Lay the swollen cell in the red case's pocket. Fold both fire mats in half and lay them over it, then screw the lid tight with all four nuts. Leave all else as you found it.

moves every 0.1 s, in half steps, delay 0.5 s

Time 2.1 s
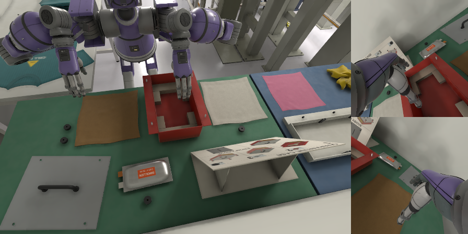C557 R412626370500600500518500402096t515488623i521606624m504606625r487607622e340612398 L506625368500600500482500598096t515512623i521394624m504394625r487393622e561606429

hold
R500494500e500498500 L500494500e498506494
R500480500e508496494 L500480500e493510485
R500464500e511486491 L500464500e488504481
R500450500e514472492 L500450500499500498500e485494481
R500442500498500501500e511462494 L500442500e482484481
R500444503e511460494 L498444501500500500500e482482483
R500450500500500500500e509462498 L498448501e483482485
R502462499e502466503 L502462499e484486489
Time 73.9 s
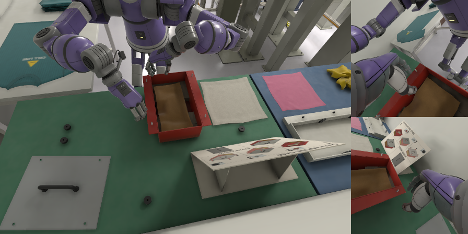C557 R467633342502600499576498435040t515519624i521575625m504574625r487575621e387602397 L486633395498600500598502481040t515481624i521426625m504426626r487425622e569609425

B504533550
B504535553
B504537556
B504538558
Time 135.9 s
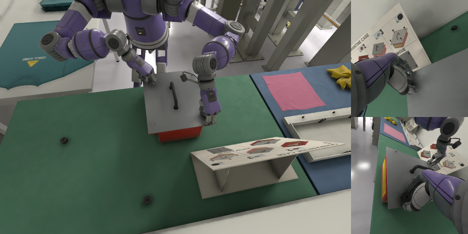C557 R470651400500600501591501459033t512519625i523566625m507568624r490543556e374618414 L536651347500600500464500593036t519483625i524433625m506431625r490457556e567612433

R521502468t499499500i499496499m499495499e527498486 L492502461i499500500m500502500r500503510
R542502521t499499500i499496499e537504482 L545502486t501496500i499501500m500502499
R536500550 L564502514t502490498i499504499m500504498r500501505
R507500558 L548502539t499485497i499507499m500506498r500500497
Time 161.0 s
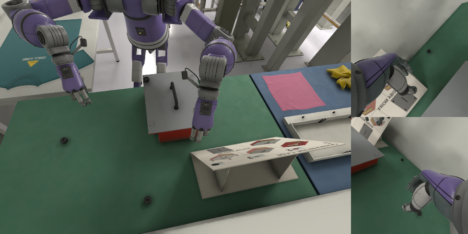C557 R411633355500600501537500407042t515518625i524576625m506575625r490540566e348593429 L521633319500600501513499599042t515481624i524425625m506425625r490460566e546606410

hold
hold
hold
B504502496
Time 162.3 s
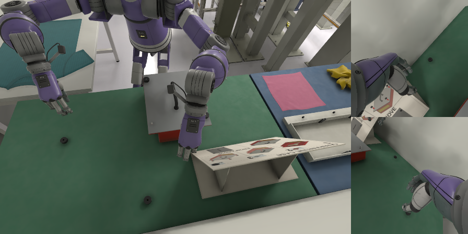C557 R395633343500600500532500405042t515518625i524576625m506575625r490540566e345594426 L505633298500600500520500598042t515481624i524425625m506425625r490460566e537606382

hold
R502496509
hold
hold
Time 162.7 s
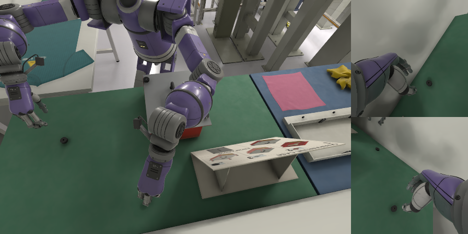C557 R379633332500600501518501402042t515518625i524576625m506575625r490540566e342594423 L481633271500600501534499594042t515481624i524425625m506425625r490460566e526606354

hold
hold
hold
hold
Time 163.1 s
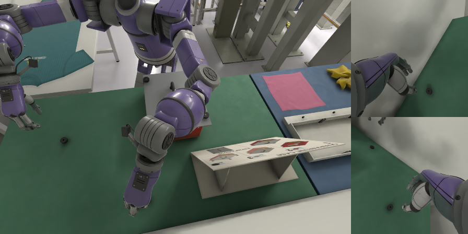C557 R378633333500600500517500401042t515518625i524576625m506575625r490540566e342594423 L478632271500600500535500594042t515481624i524425625m506425625r490460566e526606353

hold
R500510500 L500510500
R500520500 L500520500
R499538498 L499538498
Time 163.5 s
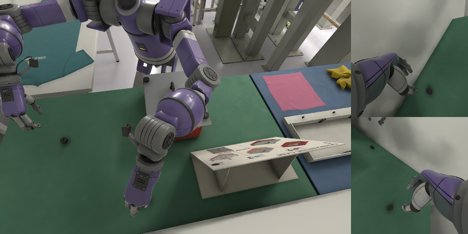C557 R378633332500600501517501401042t515518625i524576625m506575625r490540566e342594423 L478633270500600500535500594042t515481624i524425625m506425625r490460566e526606353

R498552497 L498552497
R498572497 L498572497500498500500
R499584498 L499582498
R500594500499498498500e501536502 L499594498
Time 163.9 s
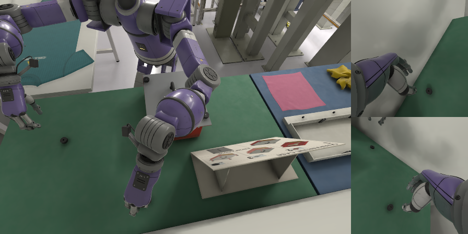C557 R378634332500600501517501401042t515518625i524576625m506575625r490540566e342595423 L478634270500600500535500594042t515481624i524425625m506425625r490460566e526607353

R500588500 L499588498
R499578498498500501500 L500580500
R500564500 L500564500
R500544500 L500544500
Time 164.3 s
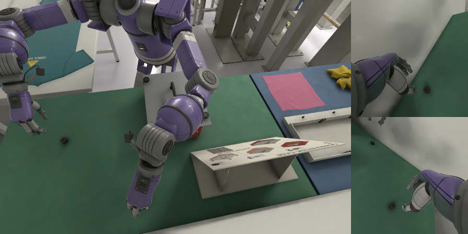C557 R377644331500600501517501401042t515518625i524576625m506575625r490540566e342599423 L478644269500600500535500594042t515481624i524425625m506425625r490460566e526611354

R501530502 L500528500
R500514500 L500514500
hold
L500500500
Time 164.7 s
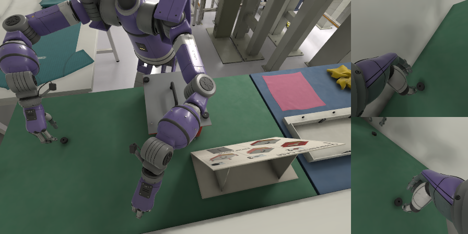C557 R377662331500600500517500402042t515518625i524576625m506575625r490540566e342606423 L478662269500600501534499594042t515481624i524425625m506425625r490460566e525619355

hold
hold
hold
hold
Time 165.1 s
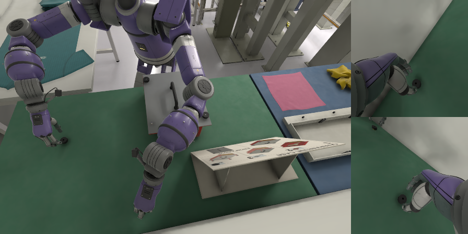C557 R377669331500600500517500401042t515518625i524576625m506575625r490540566e343610423 L478669269500600500534500594042t515481624i524425625m506425625r490460566e525622356

hold
R501500502
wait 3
R500506500 L500506500
R503512500 L501514502
R504522499 L500522503
R504528499 L500528503
R503532500 L500532503e501506504
R501530502 L501530502497500500500
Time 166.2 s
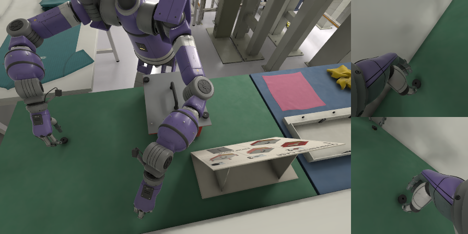C557 R377669332500600500517500401042t515518625i524576625m506575625r490540566e343610423 L478669269500600500534500594042t515481624i524425625m506425625r490460566e525622356

R500522500 L502520499
R500516500 L500516500500500500500
hold
hold
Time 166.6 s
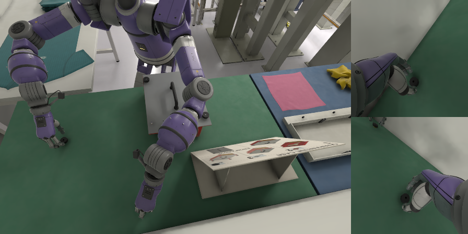C557 R378675332500600500517500401042t515518625i524576625m506575625r490540566e344612422 L478675270500600500534500594042t515481624i524425625m506425625r490460566e524624357

L500502500
Lt500501500
Rt500503500i500497500m500497500 Lt500498500i500502500m500503500
Rt500505500i500495500m500495500 Lt500495500i500505500m500505500
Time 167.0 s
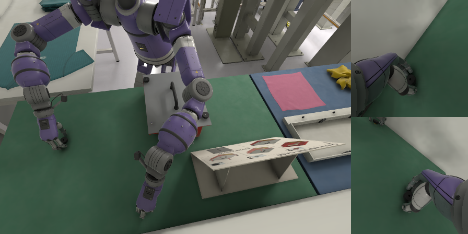C557 R378678331500600500517500401042t515518625i524575625m506575625r490540566e344614422 L478678270500600500534500594042t515481624i524425625m506425625r490460566e524625357

Rt500505500i500495500m500495500 Lm500505500
R500502500t500505500i500494500m500495500 Lt500495500i500505500m500505500
Rt500506500i500494500m500495500 Lt500495500i500505500m500505500
Ri500494500m500495500 Lt500495500i500505500m500505500
Rt500507500i500494500m500495500 Lt500494500i500505500m500505500
Rt500508499i500494500m500495500 Lt500493500i500505500m500505500
Rt500509499i500494500m500495500 Lt500492499i500505500m500506500
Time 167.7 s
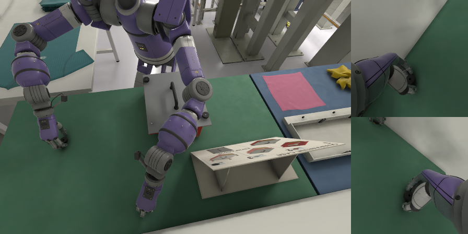C557 R378678332500600500517500401035t515520625i524571626m506570625r490540566e344614422 L478678270500600500534500594035t515479625i524429625m506430625r490460566e524625357

Rt500504499i500499500m500497500 Lt500496499i500505500m500506500
Rt501510498i499496498m500497498 Lt501491498i499502499m500502499
Rt501516496i498494497m500495497r500500497 Lt501485496i499504498m500504497r500500498
Rt502521494i498491497m499493496 Lt502479495i499506498m500506497r500500497
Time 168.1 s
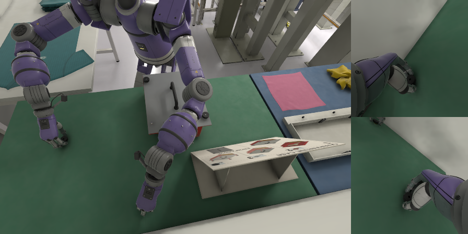C557 R378678332500600500517500401025t515523625i524563626m506563626r490540566e344614422 L478678270500600500534500594026t515477625i524436625m506437626r490460566e524625357

Rt502520495r500500497 Li499507498m499507497r500500497
Rr500500497 Li498508498r500500497
Lt501482495r500500497
Rr500500497 Lr500500497
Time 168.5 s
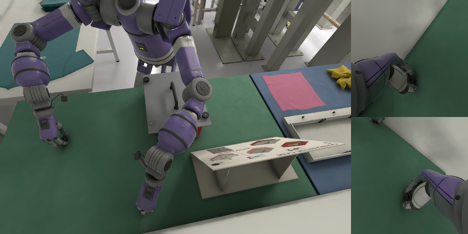C557 R378678332500600500517500401023t515524625i524561625m506562625r490540566e344614422 L478678270500600500534500594023t515477625i524438625m506439626r490460565e524625357

hold
Rm500494498r500501497 Li499509497r500499497
hold
R499498498 L502498499
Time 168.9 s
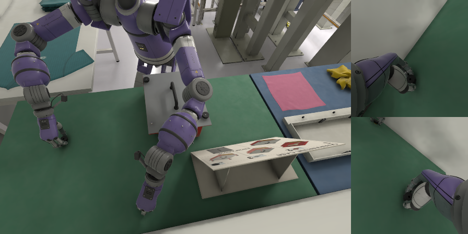C557 R378678332500600500517500401021t515525625i524562626m506561625r490541561e344614422 L478678270500600500534500594021t515474625i524437626m506438625r490460561e524625357

R500490497499498498500t501519495r500501499 L502490499r500499499
R500474497e496482501 L500474497t501486497i499508498
R500456500 L499456498t501488497i499507498m501506497r500499499
R500436500t502518495m500493497r499501499 L500434500r500499499
